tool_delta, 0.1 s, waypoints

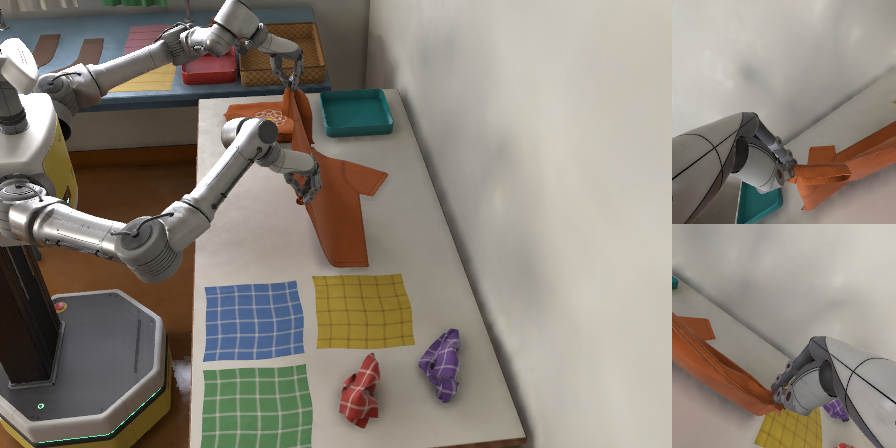R -53 1059 1263, 14 99 2, 98 -14 13, 0, tips 17 44 134, 26 55 136, 3 52 134, -11 50 131. L -99 964 1595, 14 99 2, -98 14 -14, 0, tips 18 -45 133, 27 -54 136, 5 -43 130, -11 -51 132. Base. Camera 1288, 1 68 74, 100 -2 0

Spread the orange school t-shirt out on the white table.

R501499500501499500500t506543473i492473486m503489494r500502500 L499500500499500500500t506460476i490529485m500503498r500500500
